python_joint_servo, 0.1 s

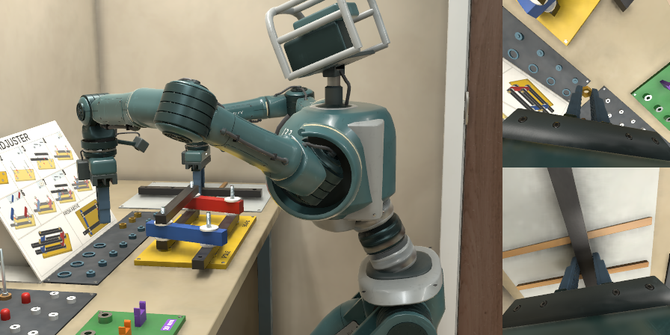R joints 111 70 -115 98 -84 85 26, 445 -399 26, 0 -1 -100, -1 100 -1, 25. L joints 132 46 -126 99 -63 83 72, 457 250 136, 0 0 -100, -49 87 0, 16. Torso joints 248. Base. Camera -96 1515 516, 19 -96 -21, -98 -19 -2
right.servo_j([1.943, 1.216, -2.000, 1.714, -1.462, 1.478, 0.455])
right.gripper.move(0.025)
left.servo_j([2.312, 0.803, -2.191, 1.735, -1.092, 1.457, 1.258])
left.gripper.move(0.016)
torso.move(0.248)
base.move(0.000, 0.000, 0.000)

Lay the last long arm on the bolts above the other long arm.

right.gripper.move(0.013)
left.gripper.move(0.007)
